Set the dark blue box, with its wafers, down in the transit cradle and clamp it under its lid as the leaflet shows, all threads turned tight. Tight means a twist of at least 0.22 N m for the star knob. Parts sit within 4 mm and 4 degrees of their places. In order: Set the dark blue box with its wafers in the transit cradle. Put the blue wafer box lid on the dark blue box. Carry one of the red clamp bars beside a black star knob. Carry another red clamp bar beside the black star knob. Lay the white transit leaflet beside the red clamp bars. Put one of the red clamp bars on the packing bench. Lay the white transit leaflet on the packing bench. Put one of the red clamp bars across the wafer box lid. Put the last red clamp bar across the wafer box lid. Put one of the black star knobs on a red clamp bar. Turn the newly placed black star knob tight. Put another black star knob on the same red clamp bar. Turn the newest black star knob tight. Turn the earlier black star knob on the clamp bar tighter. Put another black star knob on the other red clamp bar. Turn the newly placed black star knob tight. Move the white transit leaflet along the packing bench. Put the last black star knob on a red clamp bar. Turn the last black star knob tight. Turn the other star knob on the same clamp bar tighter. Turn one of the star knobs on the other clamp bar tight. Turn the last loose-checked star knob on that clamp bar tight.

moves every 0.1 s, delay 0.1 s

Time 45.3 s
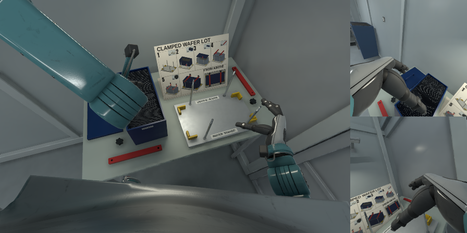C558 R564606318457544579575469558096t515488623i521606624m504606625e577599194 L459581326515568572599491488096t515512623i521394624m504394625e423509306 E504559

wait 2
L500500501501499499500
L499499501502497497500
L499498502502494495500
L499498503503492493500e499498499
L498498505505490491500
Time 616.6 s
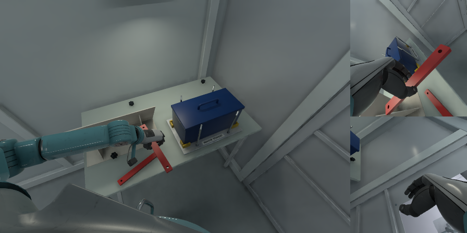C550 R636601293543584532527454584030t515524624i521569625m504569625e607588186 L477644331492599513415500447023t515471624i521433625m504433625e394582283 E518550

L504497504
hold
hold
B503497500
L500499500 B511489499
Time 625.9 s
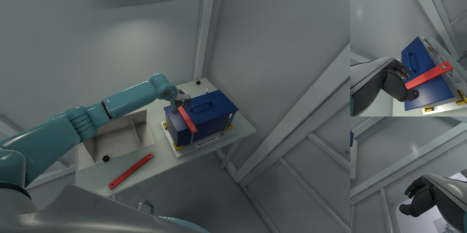C550 R636601293543584532527454584030t515524624i521569625m504569625e607588186 L503631369492599509430501429041t515481624i521426625m504425625e429583307 E518550

L483511483500481499500
L481514481500481499500
L479516480499481499500
L478518479499481499500
L477519479500481498500
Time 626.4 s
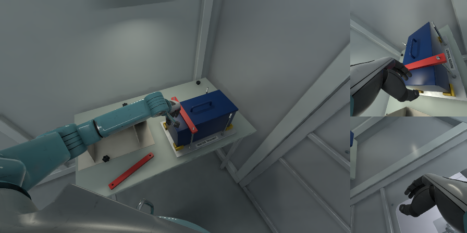C550 R636601293543584532527454584030t515524624i521569625m504569625e607588186 L494637359492600506456502410041t515481624i521426625m504425625e424589299 E518550

L476520479500481498500
L475521478500481499500e488511480
L475522478500481499500
L474523478500481499500
L474523479499481499500
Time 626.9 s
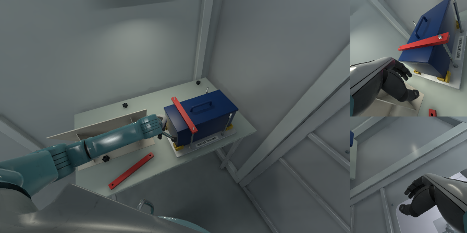C550 R636600293543584532527454584030t515524624i521569625m504569625e607588186 L480649347494600504493503400041t515481624i521426625m504425625e416597285 E518550

L474523479499481499500
L474523479500481499500
L474523479500481499500
L474523480500481499500
L475523481500481499500
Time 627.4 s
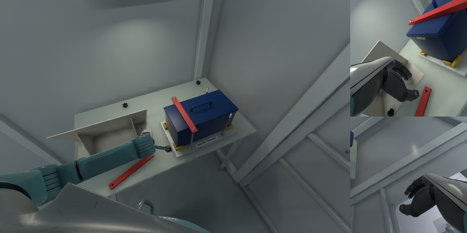C550 R636600293543584532527454584030t515524624i521569625m504569625e607588186 L468660336496600502525503403041t515481624i521426625m504425625e413601275 E518550

L476522482500481499500e498504484
L477520484499481499500
L477520485499481499500
L477521484500482499500
L476522484500483499500
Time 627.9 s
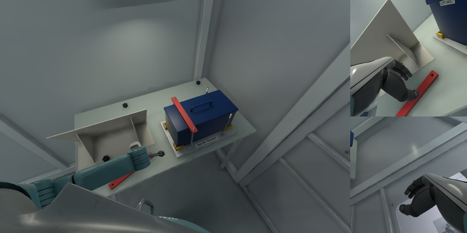C550 R636601293543584532527454584030t515524624i521569625m504569625e607588186 L455671327498600500556501417041t515481624i521426625m504425625e413604266 E518550

L475522486500486499500
L478519490500492499500
L483515494500497500500
L490508498
hold
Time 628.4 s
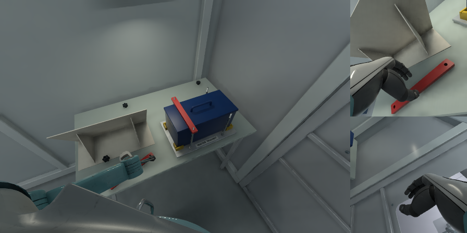C550 R636601293543584532527454584030t515524624i521569625m504569625e607588186 L444681322500600500570500428041t515481624i521426625m504425625e411604259 E518550

hold
hold
L501508500
L501515501
L501520501
L500521500
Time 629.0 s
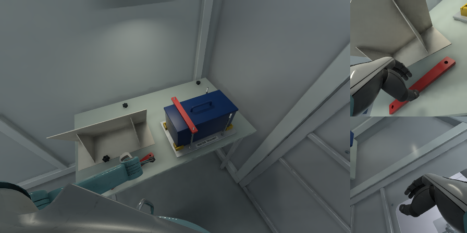C550 R636601293543584532527454584030t515524624i521569625m504569625e607588186 L444684322499600500569500428041t515481624i521426625m504425625e413605259 E518550

L500518499
L500513500
L500507500
hold
hold
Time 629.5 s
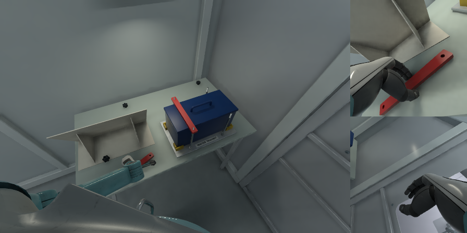C550 R636601293543584532527454584030t515524624i521569625m504569625e607588186 L444693322499600500569500428041t515481624i521426625m504425625e417607260 E518550

Lt500497500i500502500m500502500
Lt500495500i500504500m500504500
Lm500504500
Lt500496500i500504500m500504500
Lt500496500i500504500m500504500
Li500504500m500504500
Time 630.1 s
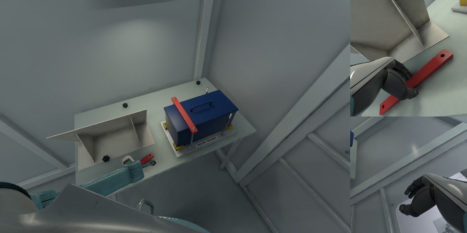C550 R636601293543584532527454584030t515524624i521569625m504569625e607588186 L444693322499600500569500428031t515476624i521430625m505430625e417607260 E518550

Lt500496500i500504500m500504500
Lt500496500i500504500m500504500
Lt500499500i500499500m499500500
Lt500494498i500503499m500501499
Lt501488497i500506498m500503499
Lt501485495i499509497m500505498
Lt501486496
Lt501486496i499509498m500505498
Li500509498
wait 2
L500492501e494497502
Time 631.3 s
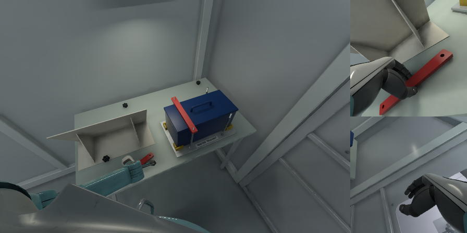C550 R636601293543584532527454584030t515524624i521569625m504569625e607588186 L444693322499600500569500428023t515472624i521434625m504434625e417607260 E518550

L501484501e490496502
L501479501
L501478500
L502473504
L505469507
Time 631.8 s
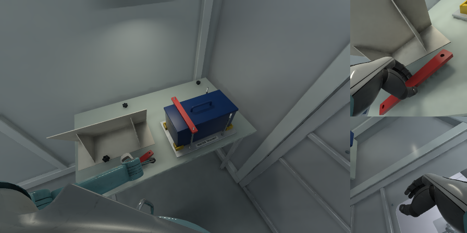C550 R636601293543584532527454584030t515524624i521569625m504569625e607588186 L444683322499600500569500428023t515472624i521434625m504434625e412605260 E518550

L507464509500501500500
L508460511500503500500e492494511
L510457514500505500500e493493514
L511456516500507500500e495493516
L512454518500510500500e495491519
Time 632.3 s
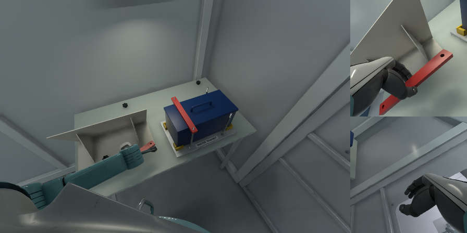C550 R636600293543584532527454584030t515524624i521569625m504569625e607588186 L449663328500600500566500424023t515472624i521434625m504434625e408602265 E518550

L513453521500513500500e495490522
L514453524500514500500e496489525
L515454526500515500500
L515455528500516500500
L515458529500516499500
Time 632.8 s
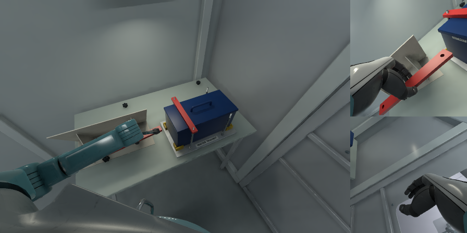C550 R636601293543584532527454584030t515524624i521569625m504569625e607588186 L455641339499600500548500412023t515472624i521434625m504434625e406597275 E518550

L514461529500516500500
L514465529500515500500
L513472525500513500500
L510479520500511499500
L508484517500510499500
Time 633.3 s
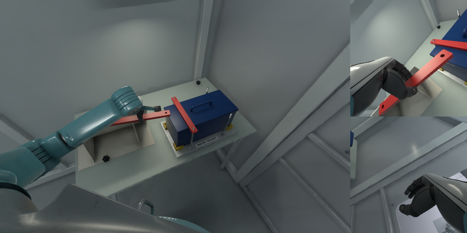C550 R636601293543584532527454584030t515524624i521569625m504569625e607588186 L462622353499600500522500402023t515472624i521434625m504434625e409591288 E518550

L507486516500509500500
L507487516500508500500e502490513
L507488515500508500500
L504492509
L502496503501502499500
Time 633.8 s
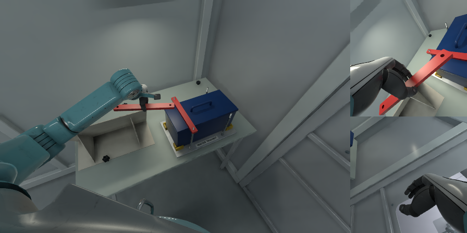C550 R636601293543584532527454584030t515524624i521569625m504569625e607588186 L466615363499600499505499400023t515472624i521434625m504434625e411586296 E518550

L500499500
hold
hold
hold
B501501497
